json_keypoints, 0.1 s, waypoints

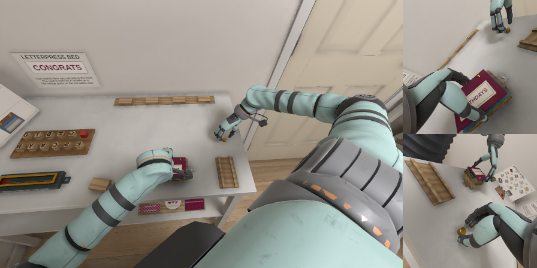R 350 -437 827, 0 0 -100, 36 93 0, 28, tips 13 19 105, 18 59 105, 4 60 105. L 363 -177 855, -4 -2 -100, -83 56 2, 70, tips 13 2 104, 17 -81 105, 3 -81 105. Base. Head -40 49. Camera 91 -54 1415, 45 -42 -79, -64 -77 5
{"right": {"points": [350.1, -437.2, 947.2, 341.5, -459.2, 827.1, 358.9, -414.5, 827.3], "thumb": [12.6, 18.9, 104.7], "index": [18.0, 59.3, 105.2], "middle": [3.5, 59.7, 105.1]}, "left": {"points": [368.1, -174.2, 975.4, 325.9, -151.7, 856.4, 401.0, -201.9, 854.5], "thumb": [12.8, 2.1, 104.4], "index": [17.3, -81.0, 105.3], "middle": [3.4, -80.7, 105.0]}, "base": [0.0, 0.0, 0.000], "head": [-0.698, 0.850]}

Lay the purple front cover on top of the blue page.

{"right": {"points": [349.6, -437.1, 942.5, 341.1, -458.9, 822.3, 358.7, -414.2, 822.6], "thumb": [12.8, 18.8, 104.6], "index": [18.0, 59.4, 105.1], "middle": [3.6, 59.7, 105.0]}, "left": {"points": [368.5, -174.4, 974.9, 332.0, -155.3, 855.8, 395.3, -198.4, 854.2], "thumb": [13.7, -5.9, 105.3], "index": [16.9, -75.2, 106.2], "middle": [3.4, -77.8, 105.0]}, "base": [-0.3, -0.1, 0.000], "head": [-0.685, 0.852]}
